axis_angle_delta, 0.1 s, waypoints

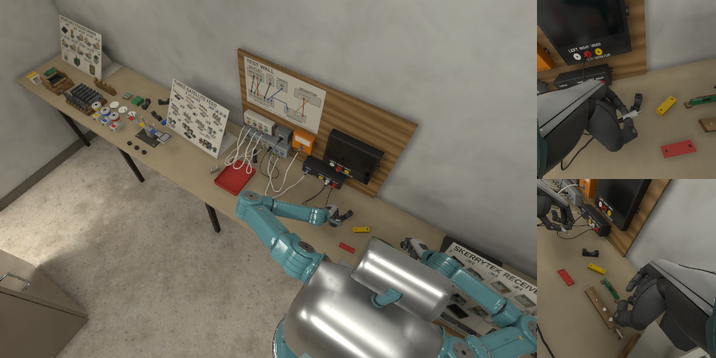R 399 -73 202, -12 18 -98, 91 41 -4, 11, tips 18 29 106, 18 65 107, 6 44 74. L 411 224 125, 6 -46 -89, -95 -30 9, 0, tips 18 -35 106, 19 -56 108, 6 -45 63. Base. Camera -259 152 1418, 44 30 -84, 57 -82 1

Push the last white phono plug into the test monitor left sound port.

right position: 0.0 0.0 0.0; gripper: 1.1; thumb: 0.0 -0.1 0.0; index: 0.0 0.1 0.0; middle: 0.0 0.0 0.0
left position: 7.2 6.2 4.7; rotation: -0.11 0.14 0.99 31.3; thumb: 0.3 -1.9 -1.2; index: 0.4 1.7 -1.1; middle: 0.0 0.0 0.0
base: 0.0 0.0 0.0
